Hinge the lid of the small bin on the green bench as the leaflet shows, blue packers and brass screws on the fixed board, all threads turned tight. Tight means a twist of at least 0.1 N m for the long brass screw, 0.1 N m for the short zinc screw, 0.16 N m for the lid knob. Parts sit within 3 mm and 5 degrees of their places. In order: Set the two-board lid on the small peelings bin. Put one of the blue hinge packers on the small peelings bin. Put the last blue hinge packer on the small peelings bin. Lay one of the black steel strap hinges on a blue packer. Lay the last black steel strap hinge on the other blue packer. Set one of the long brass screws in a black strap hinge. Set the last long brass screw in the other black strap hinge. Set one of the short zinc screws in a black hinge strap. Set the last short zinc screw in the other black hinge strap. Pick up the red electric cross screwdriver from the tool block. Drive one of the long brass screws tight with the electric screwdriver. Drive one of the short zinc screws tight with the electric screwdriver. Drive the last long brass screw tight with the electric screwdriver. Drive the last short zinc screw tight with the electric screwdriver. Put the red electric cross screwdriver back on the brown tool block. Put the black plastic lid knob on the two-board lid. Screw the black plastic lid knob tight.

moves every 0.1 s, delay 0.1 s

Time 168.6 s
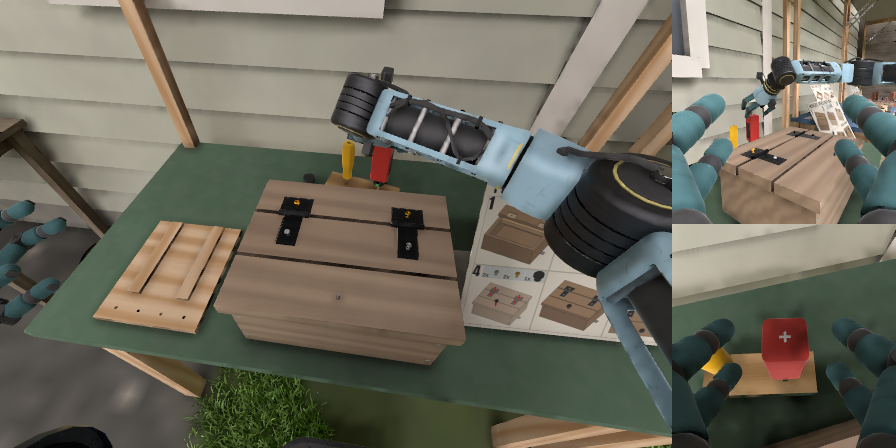C549 R525587388529564571593500462066t519459631i519541631m481541631r481459631e566551297 L416566300585470543545500411080t519548631i519452631m481452631r481548631e382542213 E508549

R506546509500498500500e493538496
R504542505e492536495
R503536502e492531495
R502525500
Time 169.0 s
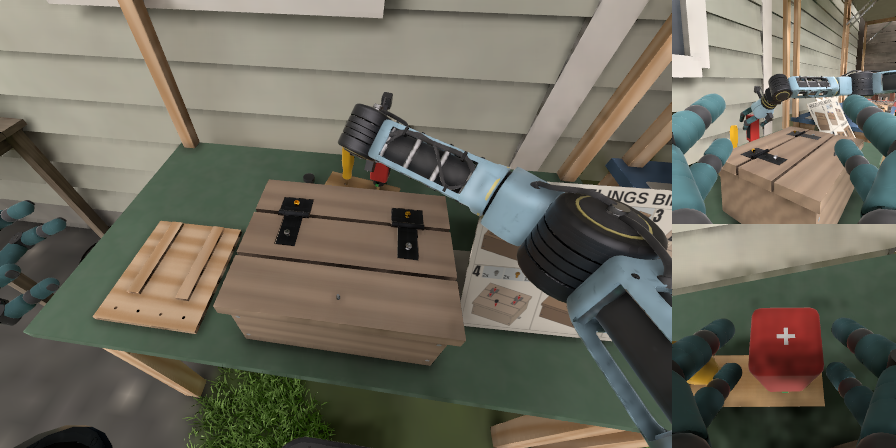C549 R527602392527565571593500464066t519459631i519541631m481541631r481459631e563565295 L416567300585470543545500411080t519548631i519452631m481452631r481548631e382542213 E508549

hold
hold
R501502499t500505500i500495500m500496500r500505500
R501500499
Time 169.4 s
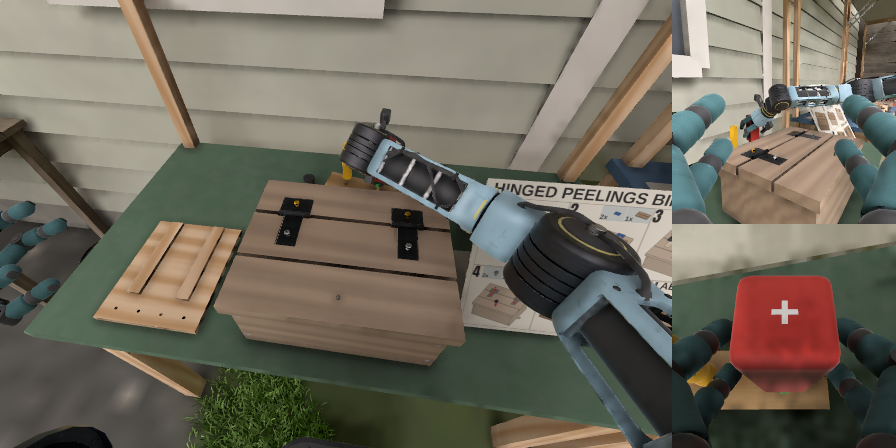C549 R527607392527565571593500464066t519459631i519541631m481541631r481459631e563568295 L416567300585470543545500411080t519548631i519452631m481452631r481548631e382542213 E508549

Rt500505500i500495500m500496500
Rt500505500i500495500m500495500r500505500
Rt500505500i500495500m500495500r500505500
Rt500505500i500495500m500495500r500505500
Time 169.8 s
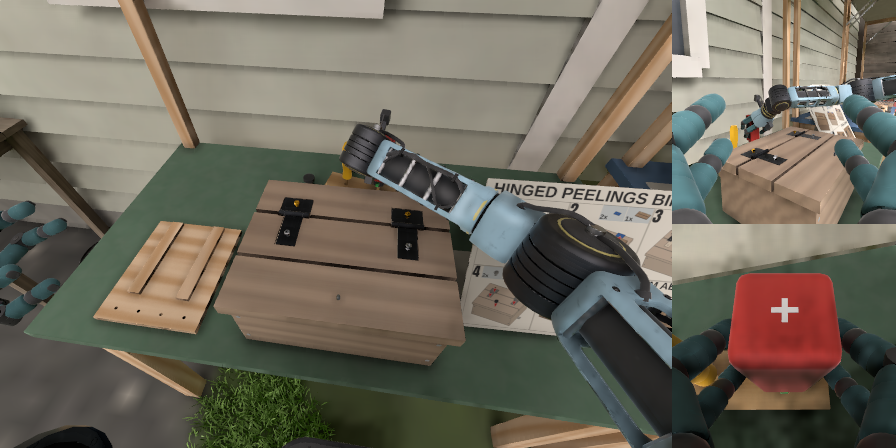C549 R527607392527565571593500465055t519464631i519536631m481537631r481464631e563568295 L416567300585470543545500411080t519548631i519452631m481452631r481548631e382542213 E508549

Rt500505500i500495500m500495500r500505500
Rt500505500i500495500m500495500r500505500
Rt500505500i500495500m500495500r500505500
Rt500505500i500495500m500494500r500505500
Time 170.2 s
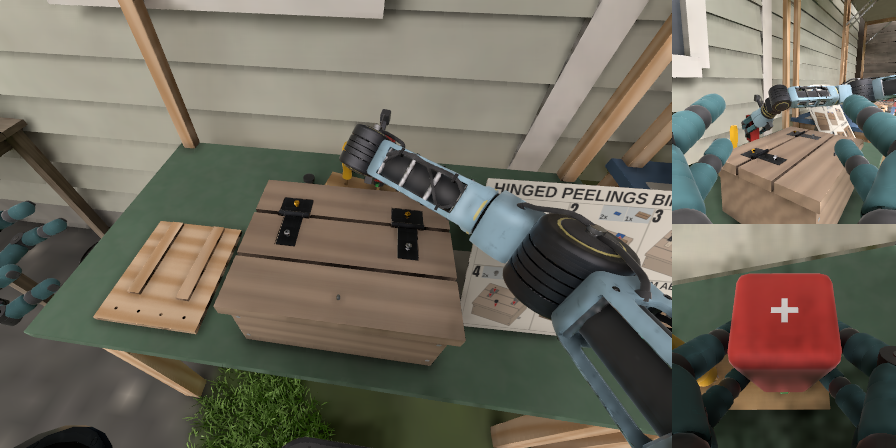C549 R527607392527565571593500464044t519470631i519530631m481531631r481469631e563568295 L416567300585470543545500411080t519548631i519452631m481452631r481548631e382542213 E508549

Rt500505500i500495500m500494500r500505500
Rt500501500i500499500m500499500r500501500
Rt500509498i500485496m500486496r500514496
Rt500518494i500472490m500472490r500527490
Rt500524490i500463483m500463483r500536483
Rt500523491i500464484r500535484
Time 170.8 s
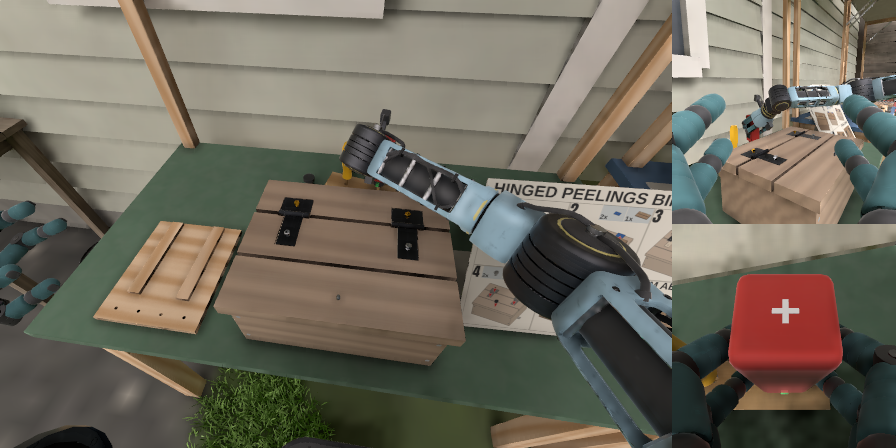C549 R527607392527564571593500464036t519475631i519527631m481527631r481474631e563568295 L416567300585470543545500411080t519548631i519452631m481452631r481548631e382542213 E508549

Rr500534485
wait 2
R501490499
R501479499
R501463499
R501451498
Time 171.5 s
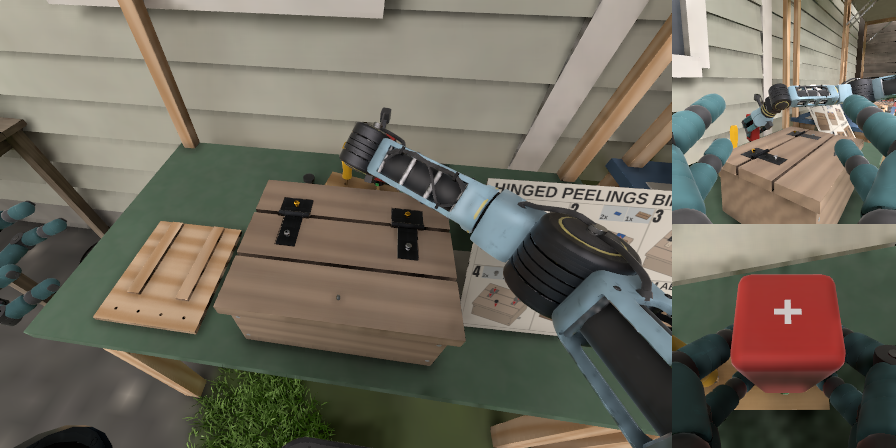C549 R527605392527565571593500465036t519475630i519527631m481526631r481475631e563567295 L416567300585470543545500411080t519548631i519452631m481452631r481548631e382542213 E508549

R501442497
R501438495500498500500e505473504
R502442492499492500500e515476502
R504449487497484500500e528481499
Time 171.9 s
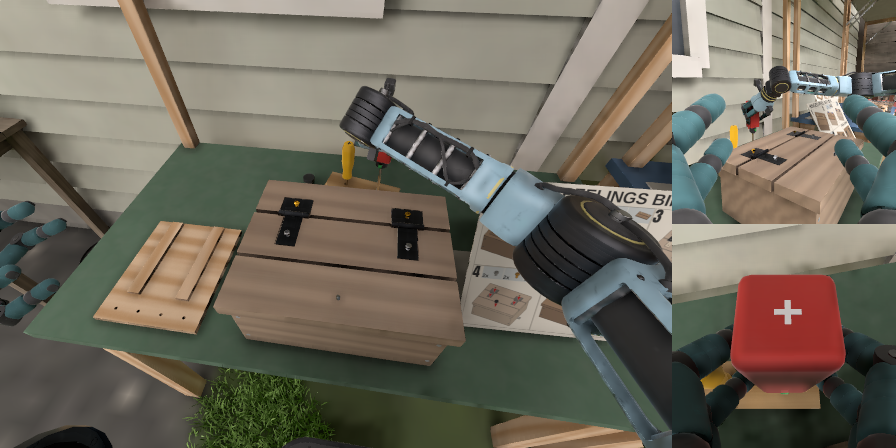C549 R527590392527565571594500465036t519475630i519527631m481526631r481475631e564561296 L415567300585470543545500411080t519548631i519452631m481452631r481548631e382542213 E508549

R505455484496479500500e535484496
R507459481495475500500
R507461480495474500500
R507463478495474500500
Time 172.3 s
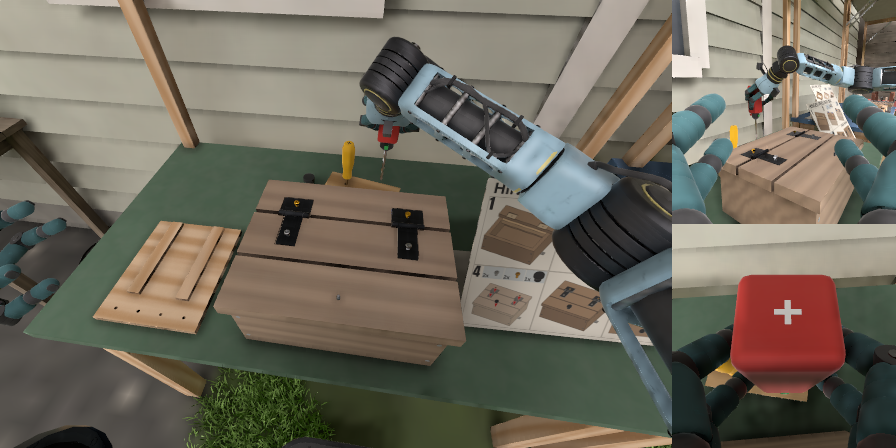C549 R528576388514567573598499482036t519475630i519527631m481526631r481475631e573556295 L416567300585470543545500411080t519548631i519452631m481452631r481548631e382542213 E508549

R506467476495473500500
R507470474495473501500
R508476470497473501500
R509481467499473501500
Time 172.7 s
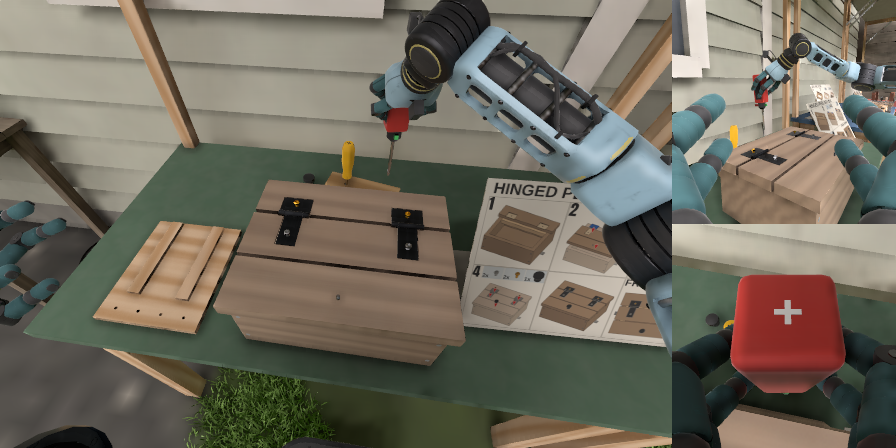C549 R529566382494571570600499509036t519475630i519527631m481526631r481475631e583554292 L415567300585470543545500411080t519548631i519452631m481452631r481548631e382542213 E508549

R510487464500473502500
R511492461501473502500
R511496459501473502500e537511476
R511498458501473502500
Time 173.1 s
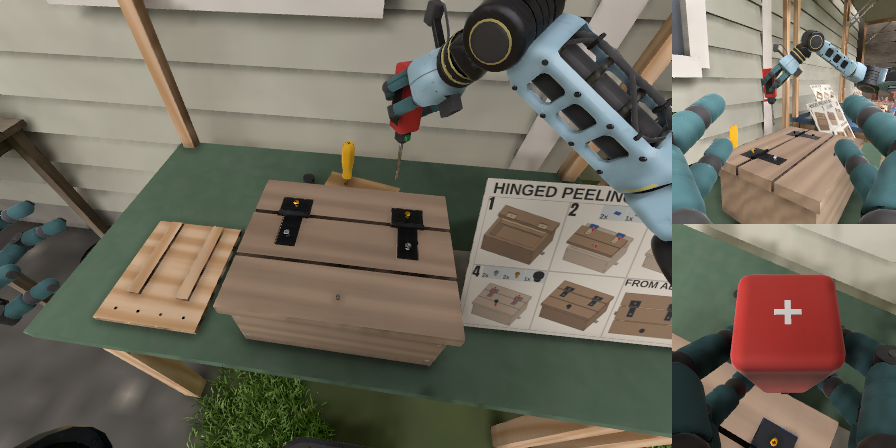C549 R531561372474571566593500536036t519475630i519527631m481526631r481475631e594556287 L415567300585470543545500411080t519548631i519452631m481452631r481548631e382542213 E508549

R510498458502473502500
R510497458503473503500
R510497458504474503500
R510497461504475503500
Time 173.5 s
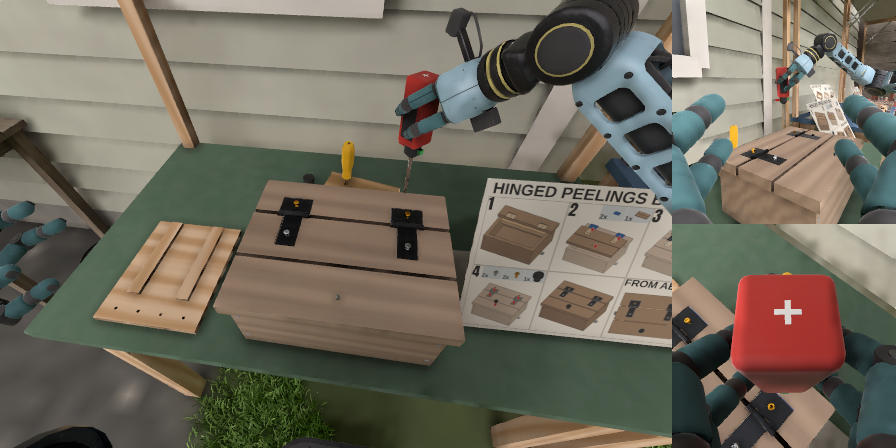C549 R533561359456569557580500560036t519475630i519527631m481526631r481475631e604560280 L415567300585470543545500411080t519548631i519452631m481452631r481548631e382543213 E508549

R508502468504480503500
R505508478502486502500
R503509487
R501506493500496501500
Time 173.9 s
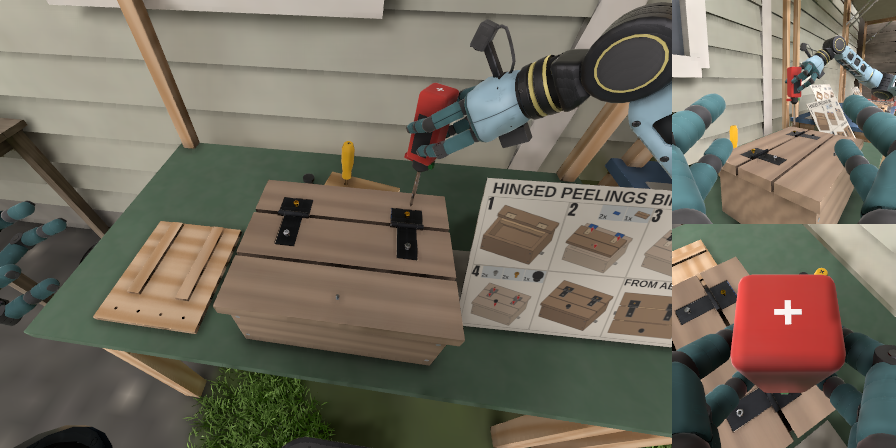C549 R535561349442565549564499576036t519475630i519527631m481526631r481475631e611563273 L415567300585470543545500411080t519548631i519452631m481452631r481548631e382543213 E508549

hold
hold
hold
hold
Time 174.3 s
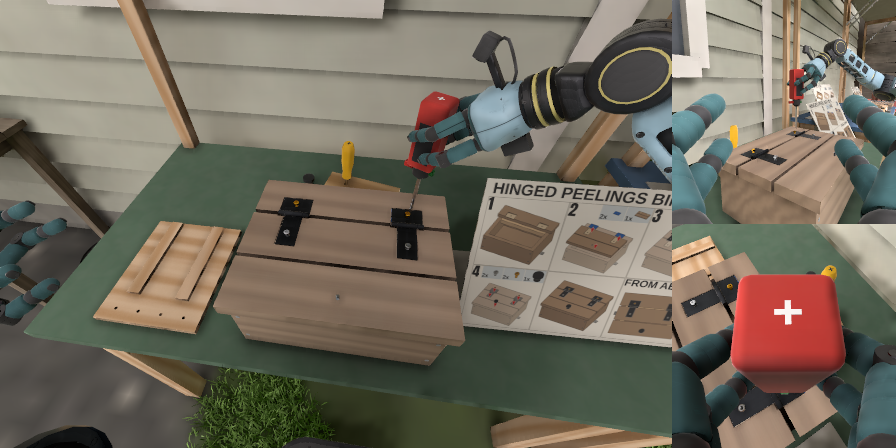C549 R535563348440565547562500579036t519475630i519527631m481526631r481475631e612565271 L415567300585470543545500411080t519548631i519452631m481452631r481548631e382543213 E508549

R502503498502500501500
R502506498503500502500
R502508498
R501508498
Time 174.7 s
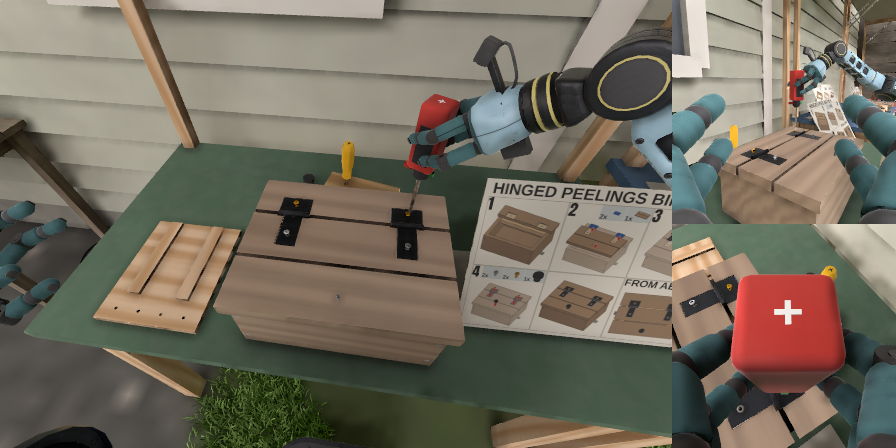C549 R536564348440563548562499579036t519475630i519527631m481526631r481475631e612565270 L415567300585470543545500411080t519548631i519452631m481452631r481548631e382543213 E508549

R501507499501500501500
R501507499
R501508499
hold
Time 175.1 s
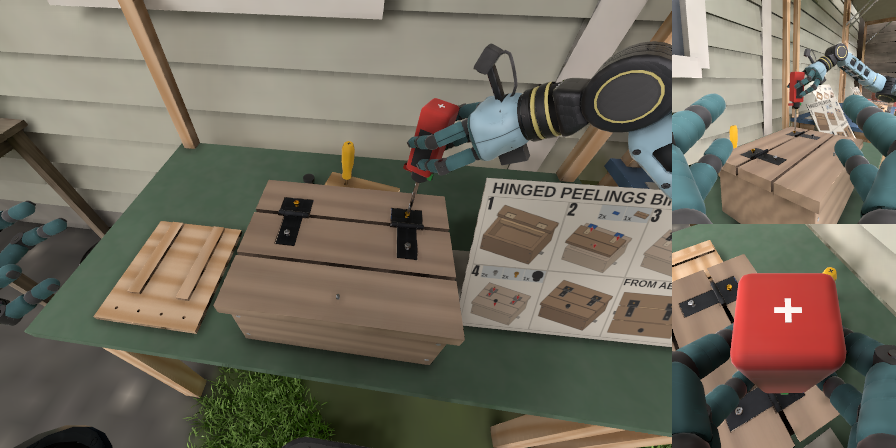C549 R536565348439562549562498579036t519475630i519527631m481526631r481475631e613567269 L415567301585470543545500411080t519548631i519452631m481452631r481548631e382543214 E508549

hold
hold
hold
hold
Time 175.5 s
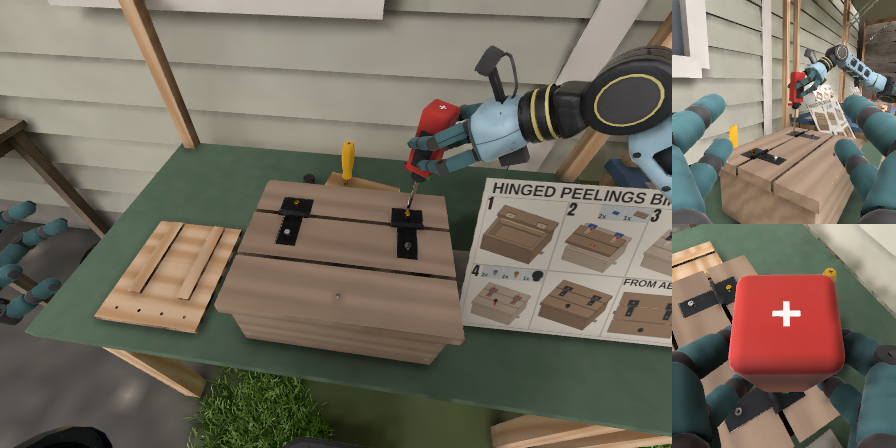C549 R536565348438561550562498579035t519475630i519526631m481526631r481475631e613567269 L415567301585470543545501411080t519548631i519452631m481452631r481548631e382543214 E508549

R500507500
hold
hold
R501507501
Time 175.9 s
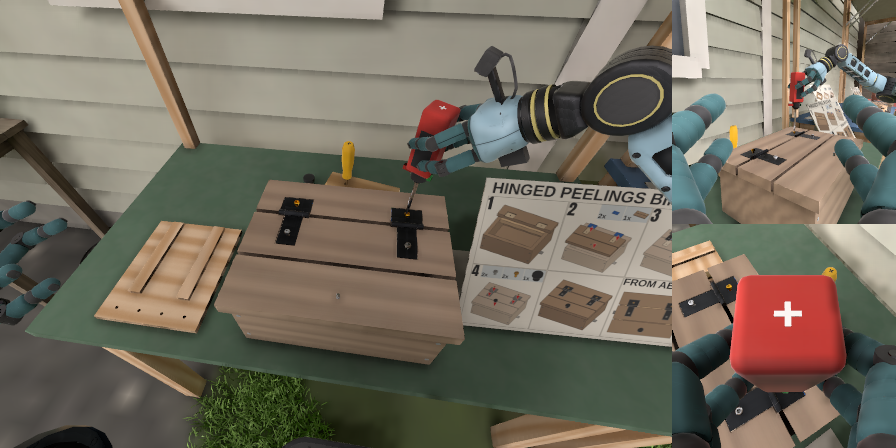C549 R536565348439561550562498579035t519475630i519527631m481526631r481475631e613567269 L415567301585470543545501411080t519548631i519452631m481452631r481548631e382543214 E508549

hold
R500507500
hold
hold
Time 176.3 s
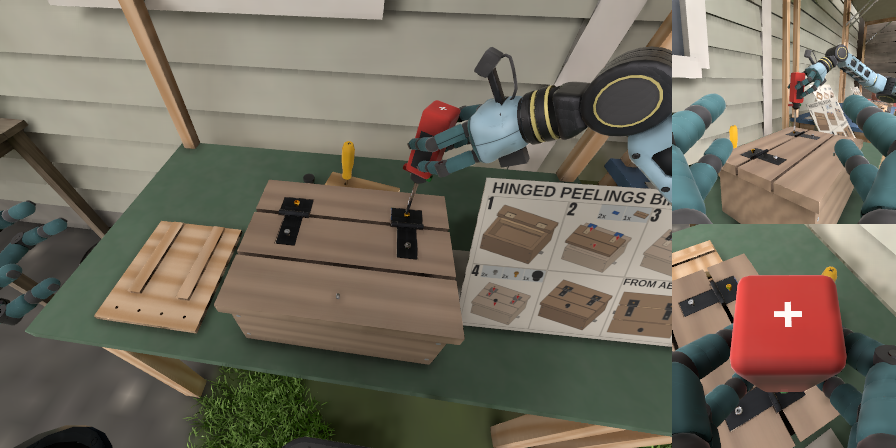C549 R536566348438561550562498579035t519475630i519526631m481526631r481475631e613567269 L415567301585470543545501411080t519548631i519452631m481452631r481548631e382543214 E508549

hold
hold
hold
R501506501
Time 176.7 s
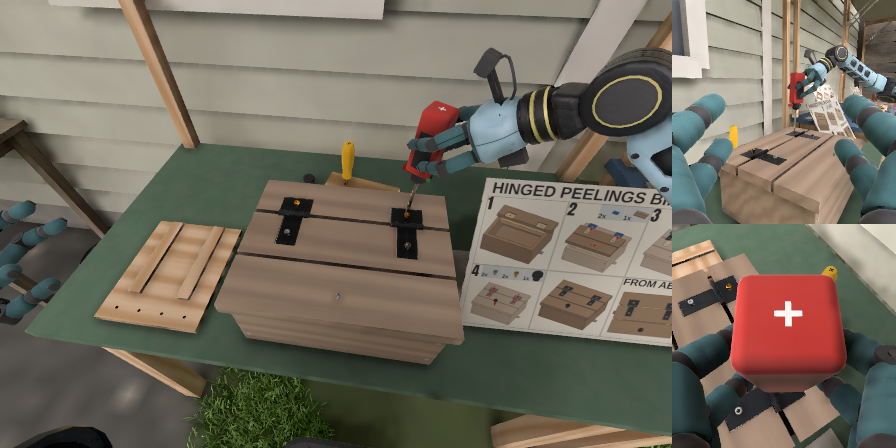C549 R536566348438561550562498579035t519475630i519526631m481526631r481475631e613567269 L415567301585470543545501411080t519548631i519452631m481452631r481548631e382543214 E508549

R501506500
hold
R500506500
R500506501
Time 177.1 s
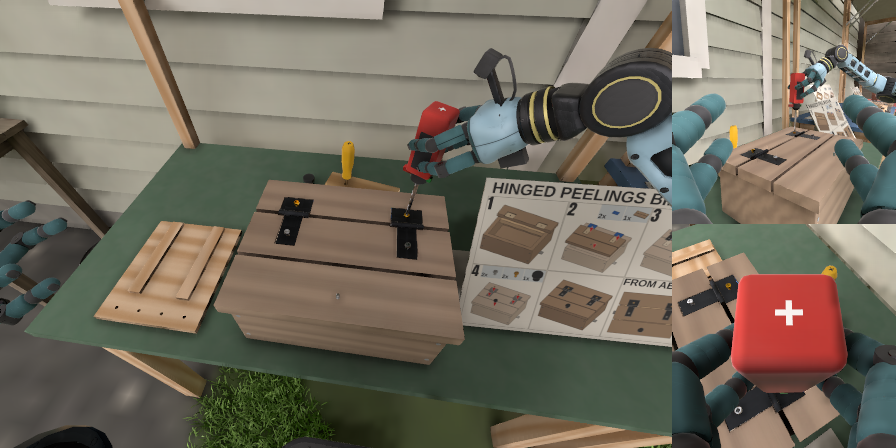C549 R536566348439561549562499579035t519475630i519527631m481526631r481475631e613567269 L415567301585470543545501411080t519548631i519452631m481452631r481548631e382543214 E508549

hold
hold
R500506499
hold
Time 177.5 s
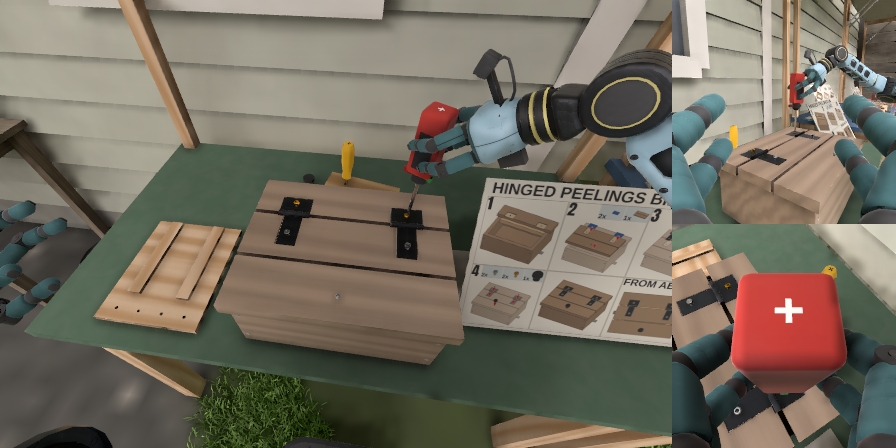C549 R536566348439562549562498579035t519475630i519527631m481526631r481475631e613567269 L415567301585470543545501411080t519548631i519452631m481452631r481548631e382543214 E508549

hold
hold
hold
hold
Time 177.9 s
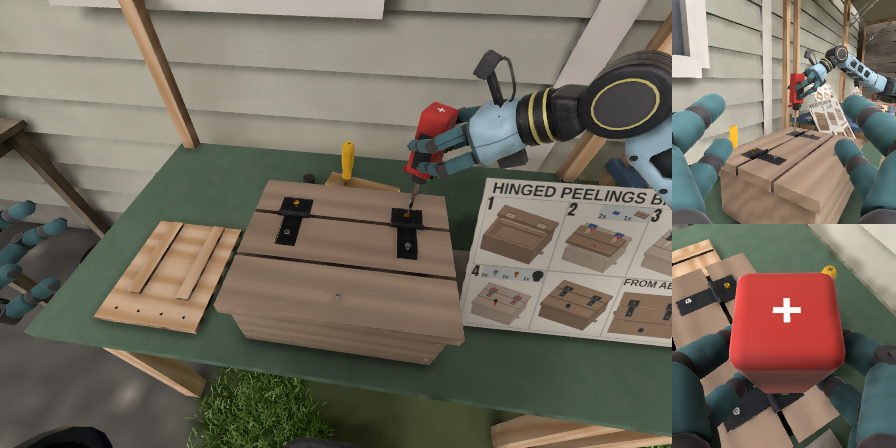C549 R536566348439561550562498579035t519475630i519527631m481526631r481475631e613568269 L415567301585470543545500411080t519548631i519452631m481452631r481548631e382543214 E508549

R500506500
R500506501
hold
hold
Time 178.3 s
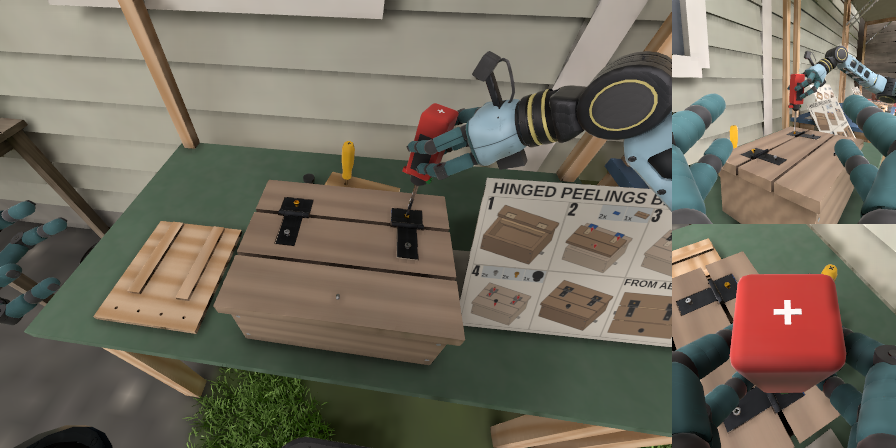C549 R536567348439562549562498579035t519475630i519527631m481526631r481475631e613568268 L415567301585470543545500411080t519548631i519452631m481452631r481548631e382543214 E508549

hold
hold
hold
hold
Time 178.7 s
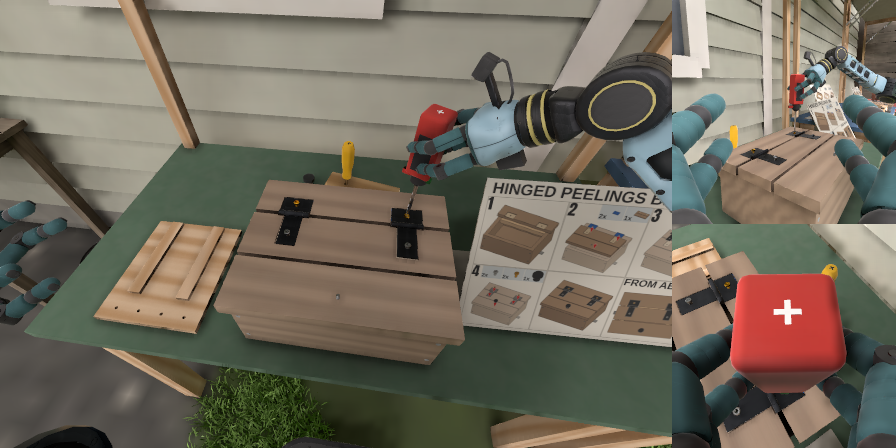C549 R536567348439562549562498579035t519475630i519526631m481526631r481475631e613568269 L415567301585470543545500411080t519548631i519452631m481452631r481548631e382543214 E508549

hold
R501504499t500521493i500464483
hold
hold
hold
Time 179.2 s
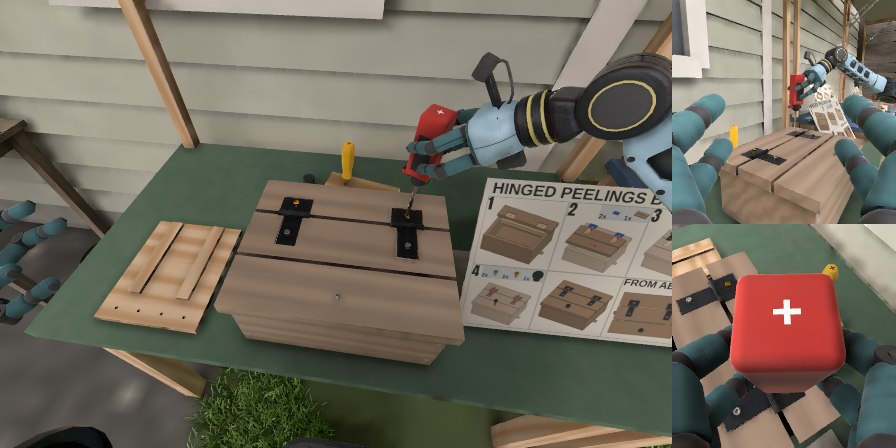C549 R536567348438562549561498579036t519475630i519526631m481526631r481475631e613568269 L415567301585470543545500411080t519548631i519452631m481452631r481548631e382543214 E508549

hold
hold
L502499500
hold
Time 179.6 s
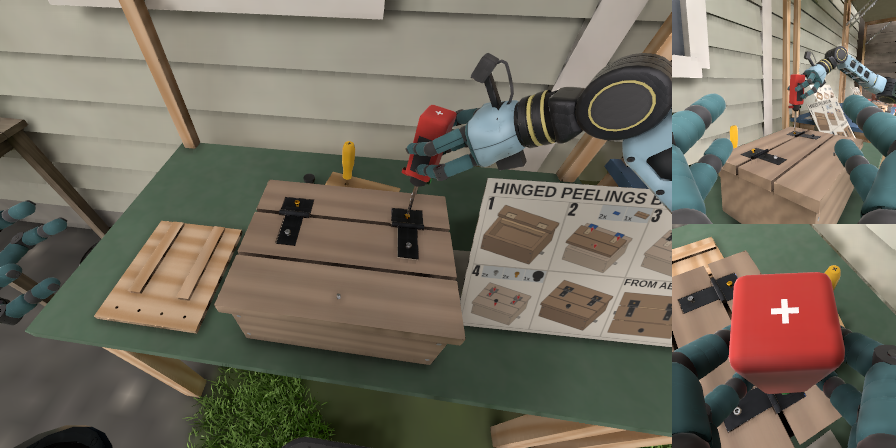C549 R536567348438562549560498580036t519474630i519526631m481527631r481475630e613568269 L415567301585470543545500411080t519548631i519452631m481452631r481548631e382543214 E508549

hold
hold
R502504500499502500500
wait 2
R502501500499501500500
R502498500499499500500
R502497501499496500500
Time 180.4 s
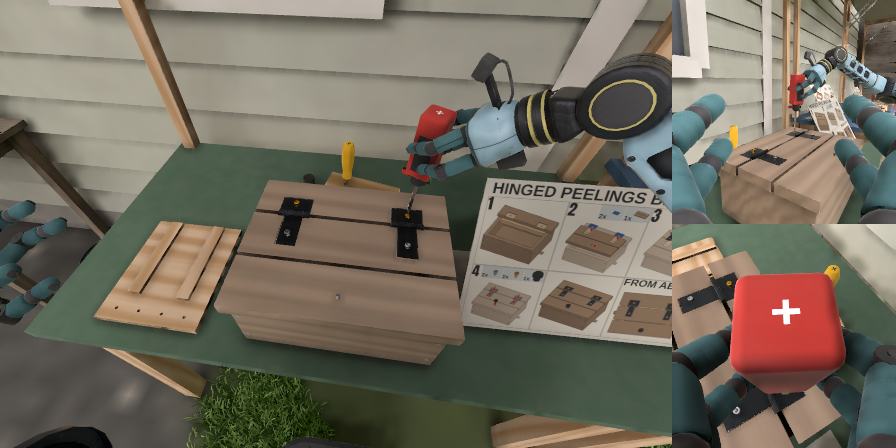C549 R536567348438562548560498580036t519474630i519526631m481526631r481475630e613568269 L415567301585470543545500411080t519548631i519452631m481452631r481548631e382543214 E508549

R502495501499494500500
R502489500500494500500
R501482497
R499479485501500500500
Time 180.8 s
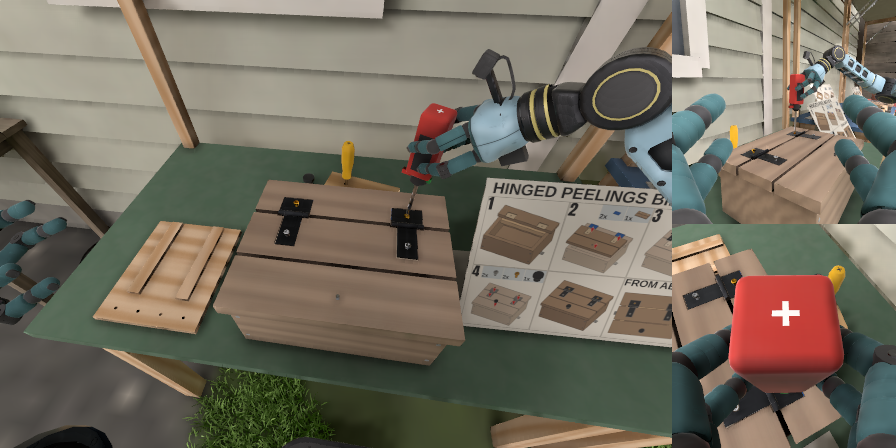C549 R536567348435562544556499583036t519474630i519526631m481526631r481474631e612568269 L415567301585470543545500411080t519548631i519452631m481452631r481548631e382542213 E508549

R496481471500503500500
R494488456500506500500e517492479
R493494447500507500500e521492472
R494502451500506500500
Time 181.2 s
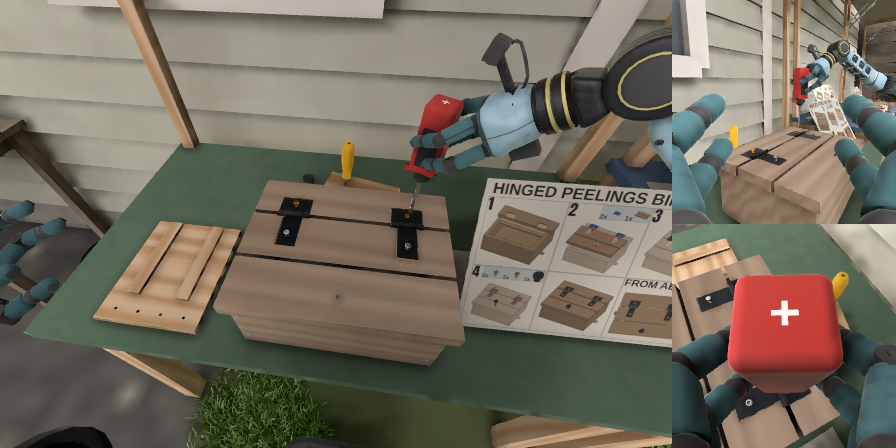C549 R535561342436562545557498582036t519474630i519526631m481526631r481474631e614566268 L415567300585470543545500411080t519548631i519452631m481452631r481548631e382542213 E508549

R496507462500504500500
R497508477
hold
hold
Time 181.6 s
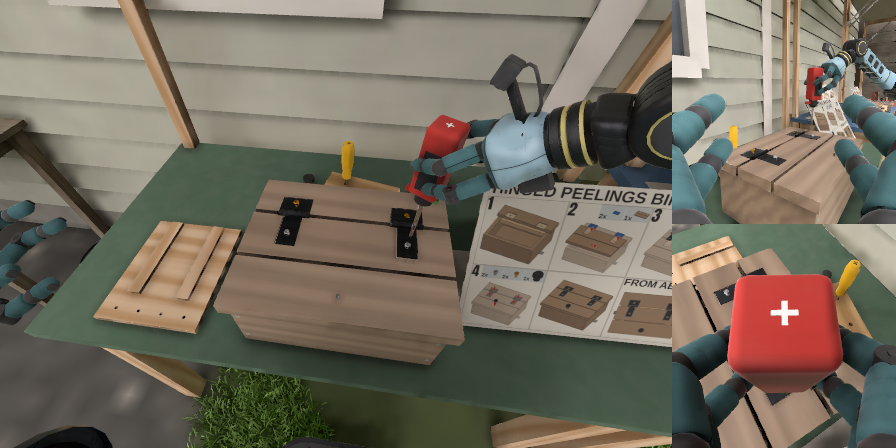C549 R533562330439562549562498579036t519474630i519526631m481526631r481474631e619564260 L415566301585470543545500411080t519548631i519452631m481452631r481548631e382543214 E508549

hold
hold
hold
R501502497
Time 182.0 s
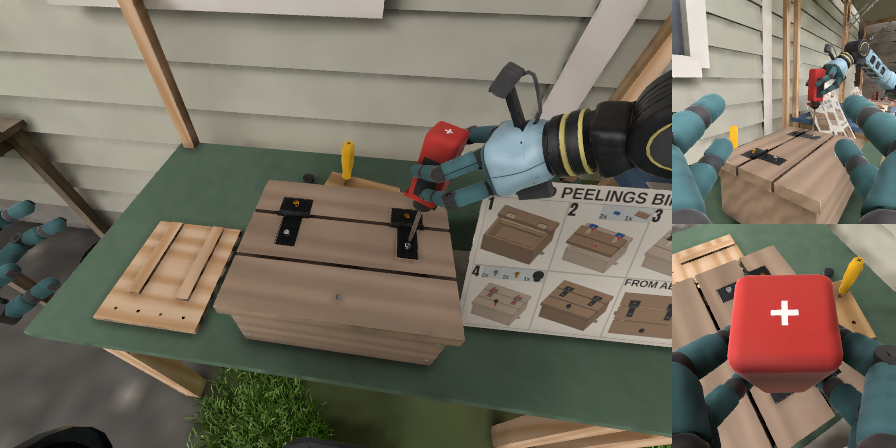C549 R533563329439562549561498579036t519474630i519526631m481526631r481474631e619564259 L415567301585470543545500411080t519548631i519452631m481452631r481548631e382543213 E508549

R501505497500501501500
R501507497
R501507497
R500507498500500500500
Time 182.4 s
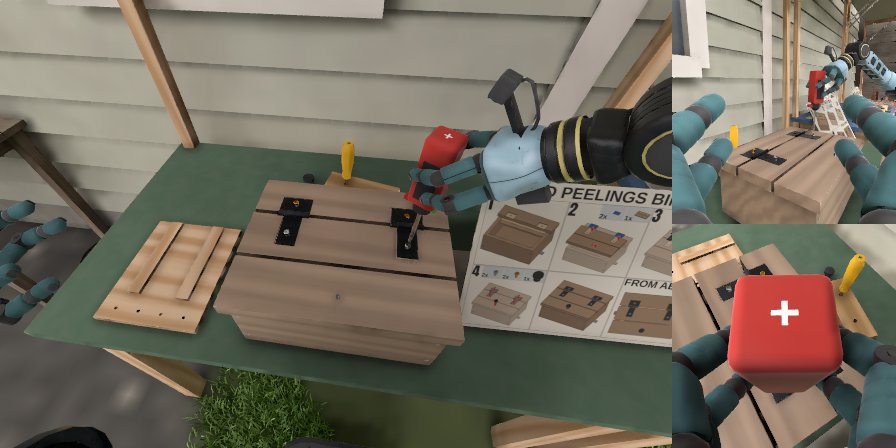C549 R533565329439562549562499578036t519474630i519526631m481526631r481474631e620565259 L415567301585470543545500411080t519548631i519452631m481452631r481548631e382542213 E508549

R500507498
hold
R501505499
hold
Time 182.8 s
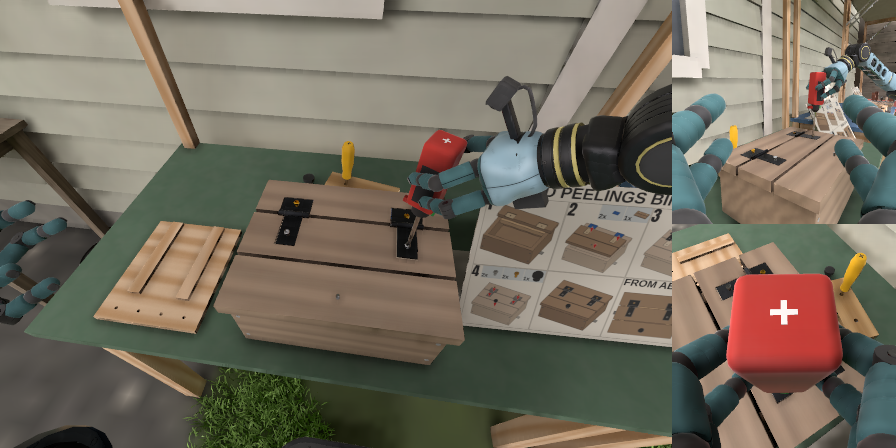C549 R533566329439561550562498578036t519474630i519526631m481526631r481474631e620565258 L415567301585470543545500411080t519548631i519452631m481452631r481548631e382543214 E508549

hold
hold
hold
hold
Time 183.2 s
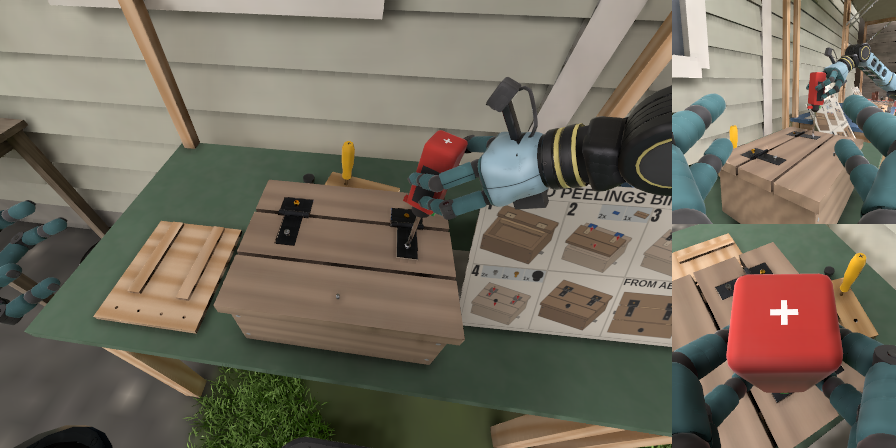C549 R533566329439561550562498579036t519474630i519526631m481526631r481474631e620565258 L415567301585470543545500411080t519548631i519452631m481452631r481548631e382543214 E508549

R500505500
hold
hold
hold
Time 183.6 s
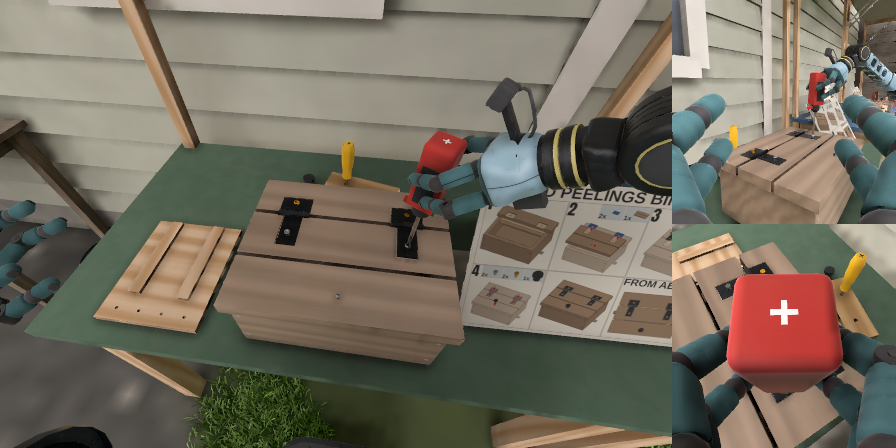C549 R533566329439561550562498579036t519474630i519526631m481526631r481474631e620565258 L415567301585470543545500411080t519548631i519452631m481452631r481548631e382543214 E508549

hold
hold
R501505500
hold
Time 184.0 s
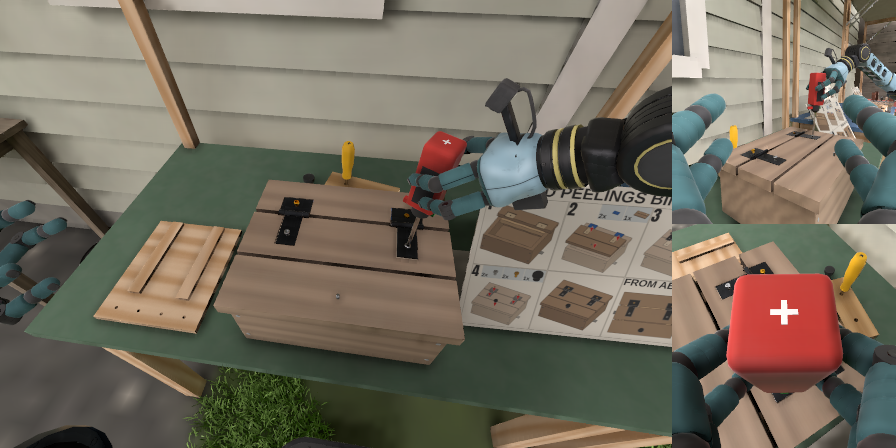C549 R533566329439561550562498579036t519474630i519526631m481526631r481474631e620565258 L415567301585470543545500411080t519548631i519452631m481452631r481548631e382543214 E508549

hold
hold
hold
hold
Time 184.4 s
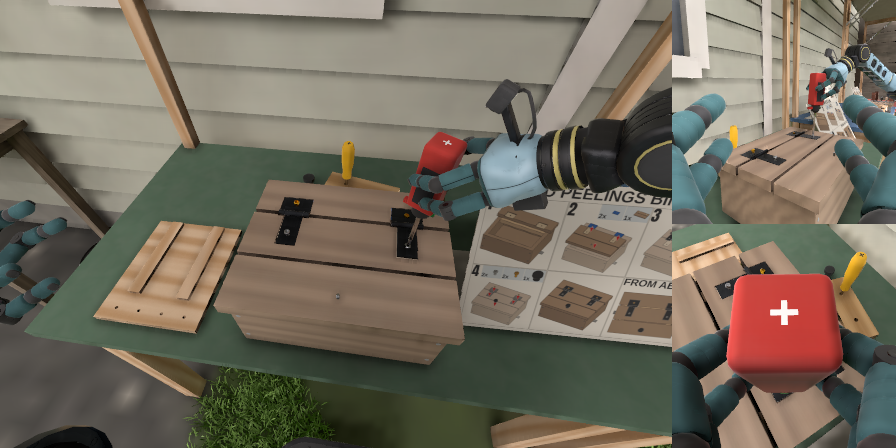C549 R533566329439561550562498579036t519474630i519526631m481526631r481474631e620566258 L415567301585470543545500411080t519548631i519452631m481452631r481548631e382543214 E508549

R500504500
hold
hold
R500504500
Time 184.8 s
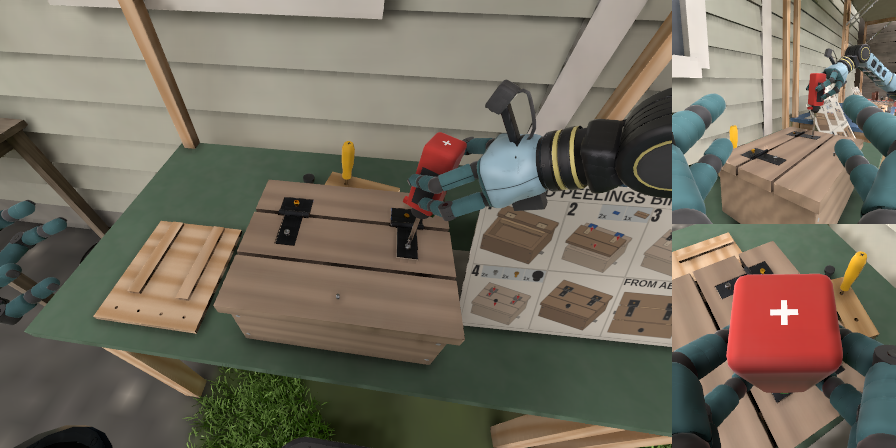C549 R533566329439561550562498579036t519474630i519526631m481526631r481474631e620566258 L415567301585470543545500411080t519548631i519452631m481452631r481548631e382543214 E508549

hold
hold
hold
R501504500
